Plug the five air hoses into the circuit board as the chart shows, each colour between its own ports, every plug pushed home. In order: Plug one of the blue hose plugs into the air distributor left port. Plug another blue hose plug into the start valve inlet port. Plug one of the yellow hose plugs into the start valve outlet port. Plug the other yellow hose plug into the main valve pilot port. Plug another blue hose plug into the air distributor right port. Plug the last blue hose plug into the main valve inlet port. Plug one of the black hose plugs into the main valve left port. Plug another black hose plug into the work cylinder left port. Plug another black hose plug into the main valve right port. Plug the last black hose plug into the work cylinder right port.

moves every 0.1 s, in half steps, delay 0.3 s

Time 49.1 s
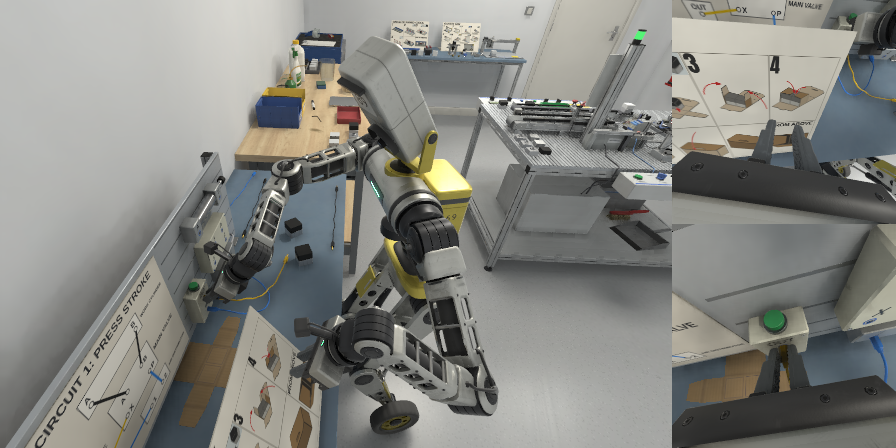C539 R421675392433575504505499600012e469625460 L486654334442579518530500596023e570661327

R503496500 L498500504500502500500
R513476499 L494504524500508500500
R524456503500498500500 L490508549500518500500
R533452532500490497500 L485510577500526500500
R538460565499480493500 L481514596500534500500
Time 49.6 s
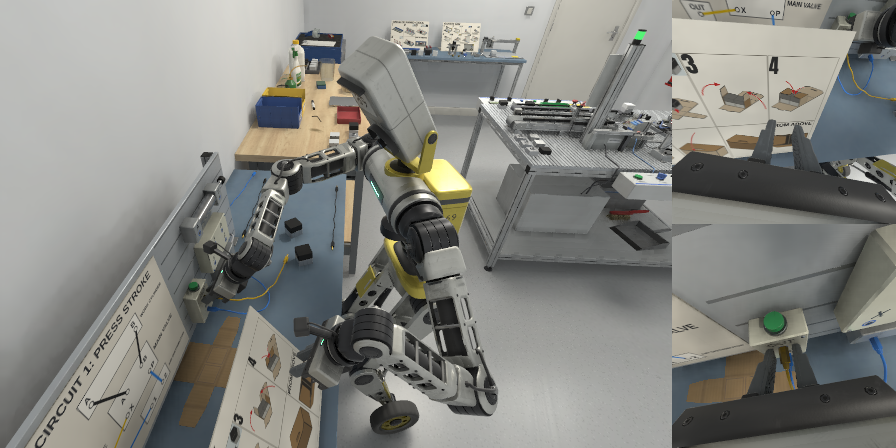C539 R421673392433575504505499600023e468623461 L485655336442579520532500595023e569661326

R536480593498474491500 L477518608500538500500
R531498608498470491500 L475520612500540500500
R528514614499470490500 L477524613501542502500e445492492
R525520617501474492500 L475526612501542502500e430510505
R523526618502478493500 L474528610501542502500e416526520
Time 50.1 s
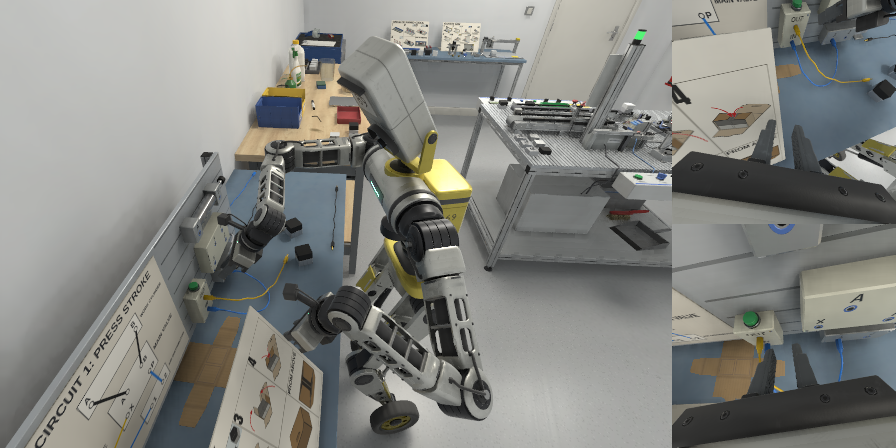C539 R431665411438578491486501599023e460618488 L480659362451580536560500580023e562656323

R519528619500480494500 L474532610501540502500e413536534
R513530621500480497500 L473534612504540502500e415542548
R507528621500482500500 L473534612504538502500e417540557
R498526619501480502500 L473536612503538503500e420536564
R488524617501478502500 L471538610503538503500
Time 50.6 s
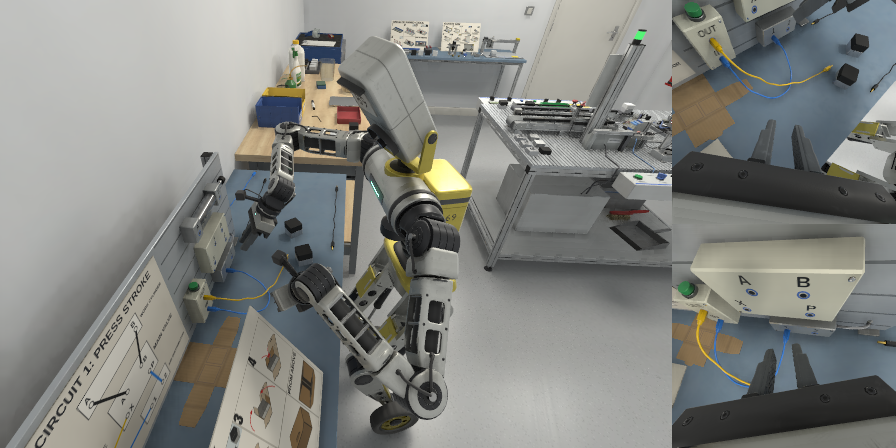C539 R436671443445580478466502594023e467620527 L473667392468579553586500552023e541663329

R476522616501476502500 L473538609504540502500
R468520613501476502500 L473536606503540500500
R462520602501476502500e573490553 L474538605503540500500
R463520588501478502500 L477542602503540500500
R468514567503484503500 L484548594503534500500
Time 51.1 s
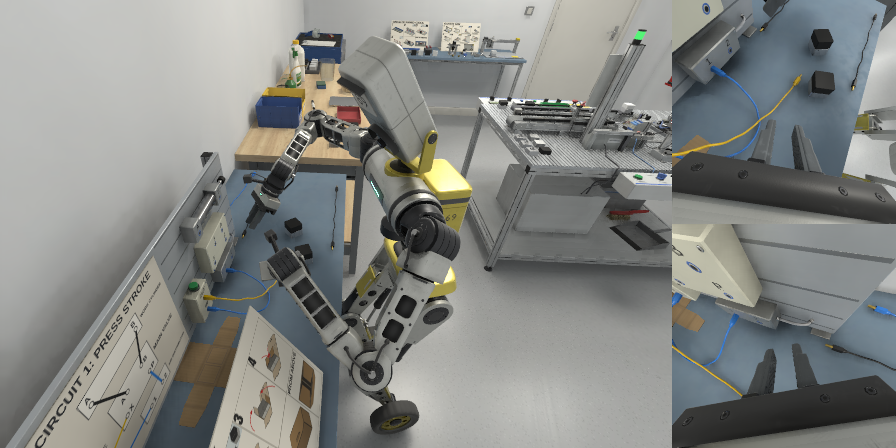C539 R431677474449580467447501585023e491621556 L465677421489577563599500517023e520670347

R478510548501488502500 L490550583501524502500e471512567
R488506526 L496546562501514502500
L500536543501506502500
L500520521501502502500
hold
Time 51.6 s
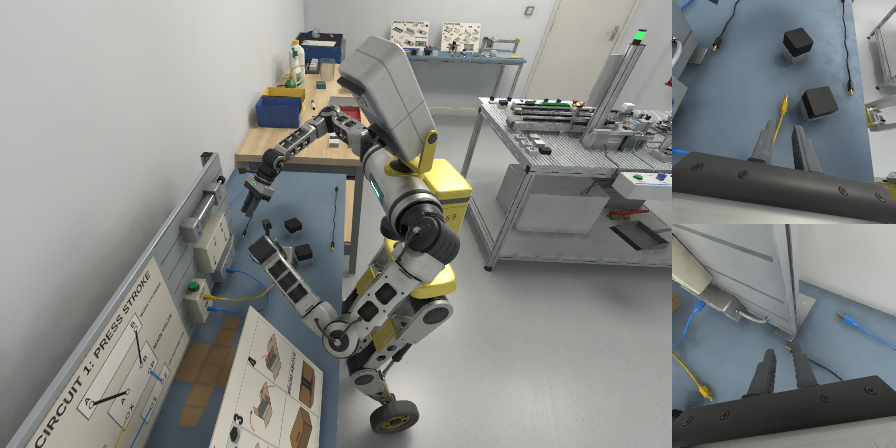C539 R424681491453579460436500577023e500620561 L461690445507576565599500490023e509672365

hold
L500500500
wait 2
L503522519502502499500
L505544536503502497500
L504546539
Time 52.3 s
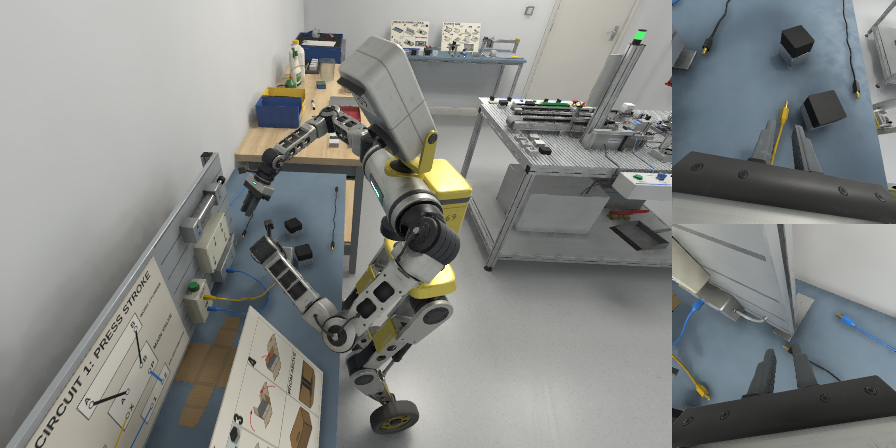C539 R424681491453579461436500577023e500620561 L461692448507575565599501489023e509673366

L504536531
L504528523
L503518516
L501510507
hold
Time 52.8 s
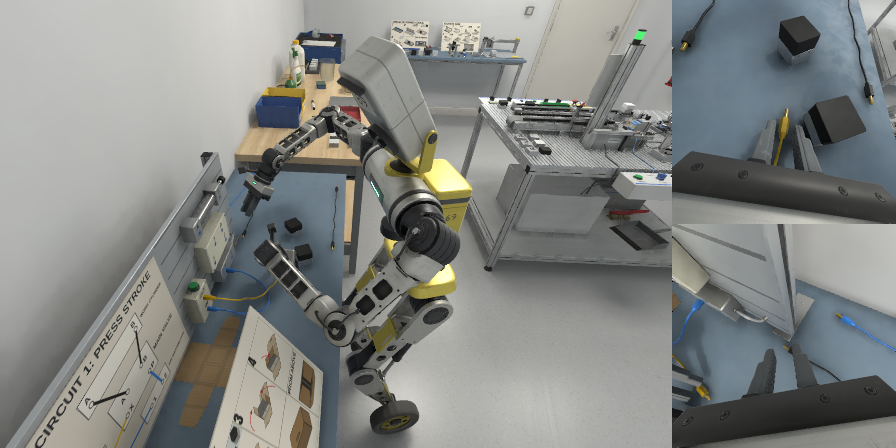C539 R424681491453579461436500577023e499620561 L463703456509574566599500488023e510675372

L500500500500502500500
hold
hold
L500500500500500500476
hold
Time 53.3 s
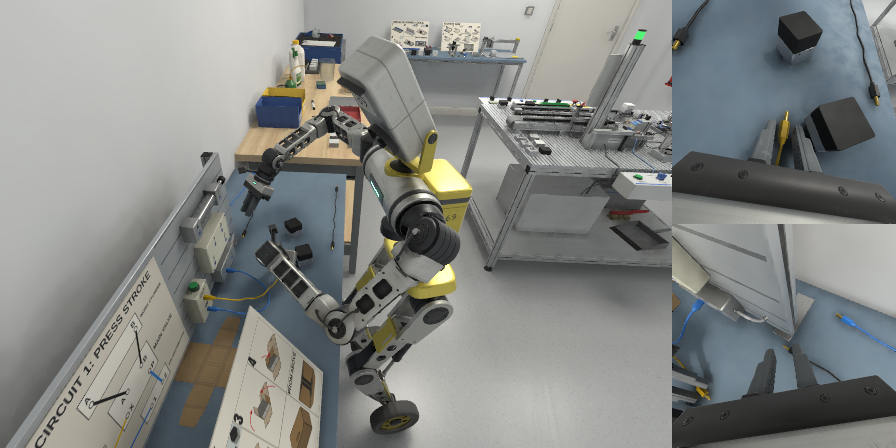C539 R424681491453579461436500577023e499620561 L463704457509575566599500487023e510676373

hold
hold
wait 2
L497478497500496500500
L494454490499490498500
L483438478494482500500e489488488
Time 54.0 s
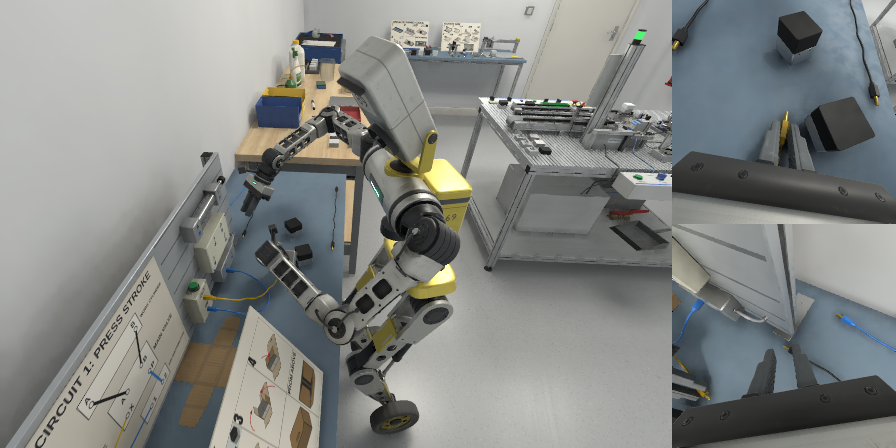C539 R424681491453579461436500577023e500620561 L463704457509575566599500487012e510676373

L475432466492474497500
L470432457490466495500
L468438451489462496500
L467444450489460496500
L468448451489458494500
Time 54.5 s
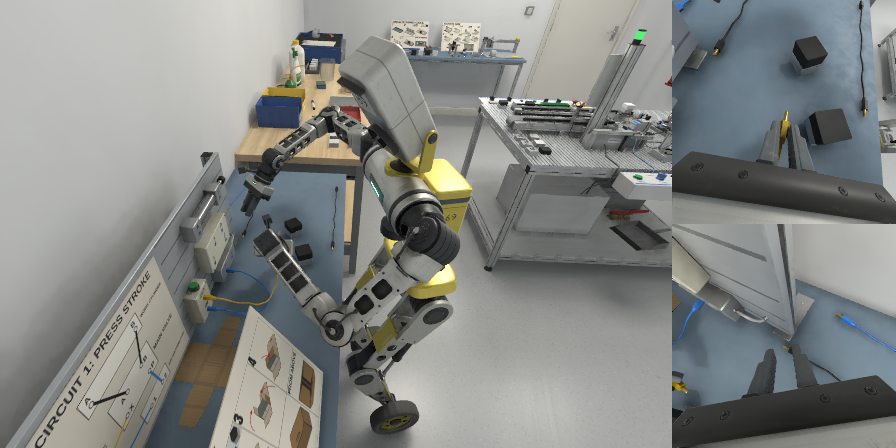C539 R424681491453579461436500577023e500620561 L458688450498578563600497507012e507672369

L469452450489458494500
L472454453488458495500e483480496
L476458457488456495500
L483462462489456496500
L487468466493454501500
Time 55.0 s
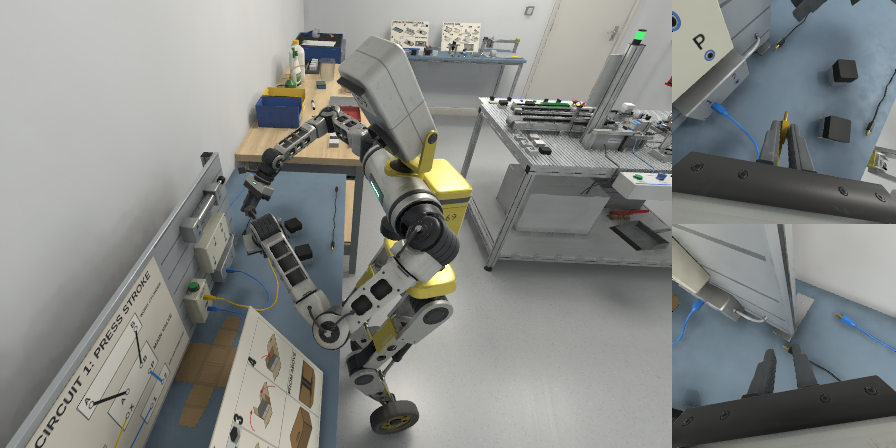C539 R424681491453579461436500577023e499620561 L449674436479585549589496545012e503666365

L491474471497454505500e493482480
L492484475501454507500e496482471
L489492475504456510500e501484470
L487498476505456512500e505490475
L485502476505456512500e503486476
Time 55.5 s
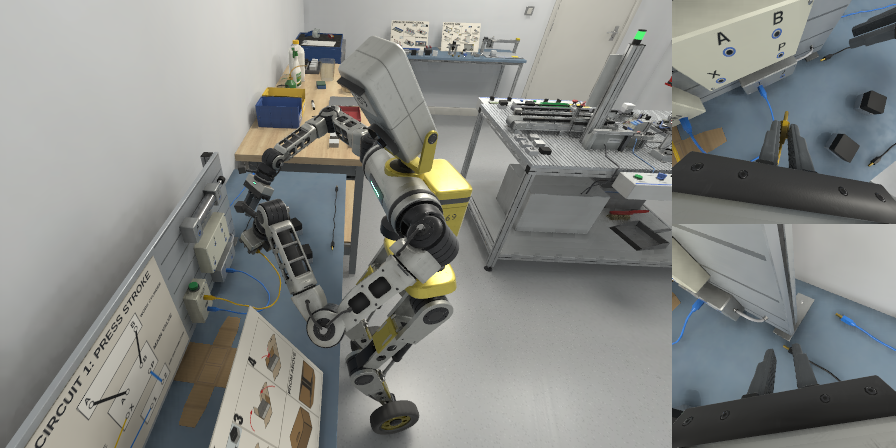C539 R424681491453579461436500577023e499620561 L446666427460586532561499579012e500661361

L482506476505454512500e497478476
L476508476505456512500e493474480
R500500500 L467512478504460510500e491478489
L460514482502466511500e487478498
L457514490501478507500e487478501
